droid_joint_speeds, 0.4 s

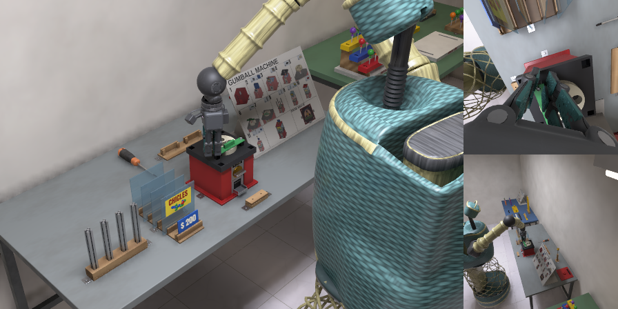R joints 131 3 48 110 -54 -47 11, 595 136 184, 1 1 -100, 92 -40 1, 16. Torso joints 596. Base. Camera -712 978 1191, 68 -48 -55, -58 -82 0

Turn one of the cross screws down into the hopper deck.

[-0.30, 0.23, 0.33, 0.04, -0.37, -0.35, -1.90, 0.86, -0.001, 0.000, 0.000, 0.000]
